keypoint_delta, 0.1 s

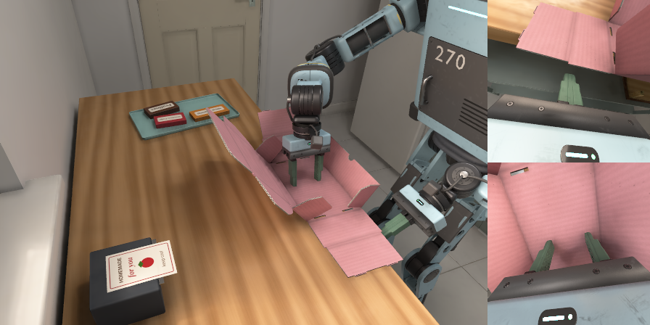R 169 557 681, 7 98 -21, -94 0 -33, 60. L 331 598 527, -78 57 -26, -32 0 95, 0. Base. Camera 1434, 1 60 80, 100 -1 0

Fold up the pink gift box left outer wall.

R500511500500500500500500501 L469496489498500504501500496 B500500500
